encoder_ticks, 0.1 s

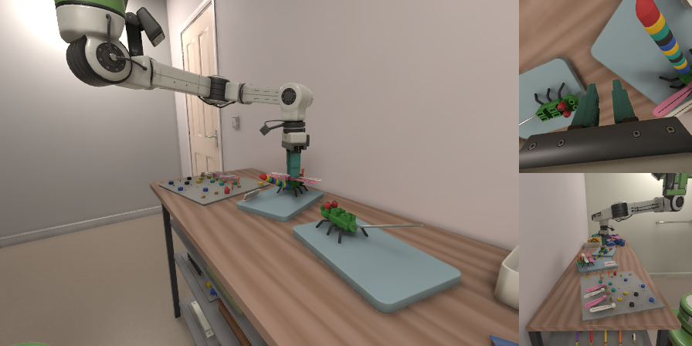R joints -22 84 97 88 -84 -83 -44, 792 -207 157, 1 0 -100, 39 92 0, 23. Torso joints 517. Base. Camera 306 -750 325, 54 81 -23, 83 -55 -1
1796,3005,3149,3050,1093,1108,1553,23,517,0,0,2048

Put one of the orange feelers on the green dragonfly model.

1705,3018,3158,3113,1085,1106,1587,23,516,0,0,2048
